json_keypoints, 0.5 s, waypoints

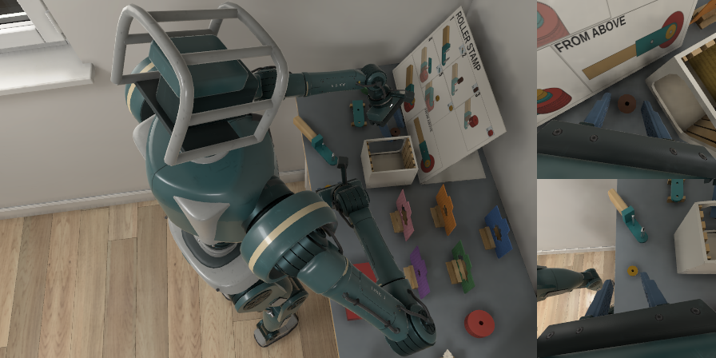R 296 -65 96, 20 53 -82, 94 -35 0, 48. L 595 -18 31, 13 -49 -86, -97 -25 -1, 54. Base. Camera -109 -446 1270, 22 39 -89, 79 -60 -7
{"right": {"points": [272.7, -129.1, 194.5, 264.2, -53.3, 95.7, 328.3, -77.1, 95.6]}, "left": {"points": [579.5, 40.7, 134.3, 559.5, -26.8, 30.5, 630.9, -8.4, 30.9]}, "base": [0.0, 0.0, 0.000]}

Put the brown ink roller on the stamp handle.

{"right": {"points": [272.7, -129.2, 194.4, 264.1, -53.3, 95.7, 328.2, -77.1, 95.6]}, "left": {"points": [579.3, 39.1, 129.0, 578.9, -23.4, 25.2, 611.6, -14.9, 25.5]}, "base": [0.2, -0.1, 0.000]}
